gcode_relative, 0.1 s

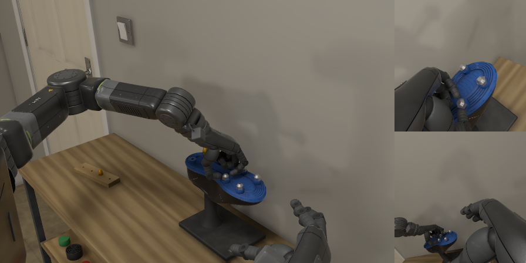R 462 -99 356, -21 95 -22, 93 27 25, 96, tips 15 -12 123, 21 106 124, 4 106 125, -13 107 122, -28 104 102. L 514 297 206, 0 0 -100, -100 -6 0, 10, tips 17 -29 106, 18 -65 107, 7 -43 74, -10 -39 64, -21 -39 59. Base. Camera 246 -622 785, 20 88 -43, 97 -24 -6

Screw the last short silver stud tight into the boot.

T2 G91 G1 X-0.4 Y0.2 Z-1.0 A-0.1 B0.1 C11.8 S10.2
